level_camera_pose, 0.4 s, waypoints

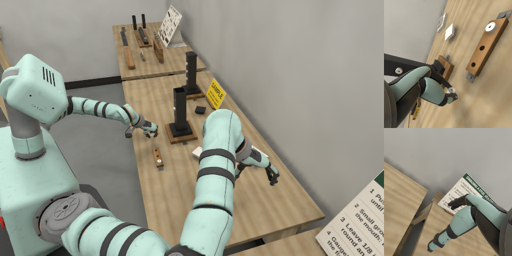R 163 517 447, 0 100 0, 100 0 -2, 81, tips 13 -10 103, 18 89 104, 3 90 105. L -191 804 963, -6 95 31, -98 0 -18, 5, tips 13 -28 104, 13 -53 105, 6 -38 53. Base. Camera 850, 0 61 79, 100 -1 0
R541629362500600500600500498081t500500500i500500500m500500500 L452701491494595531402500482005t500500500i500500500m500500500 B500500500

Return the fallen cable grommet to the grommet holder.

L454701485502599488401500483000t501489497i502511496
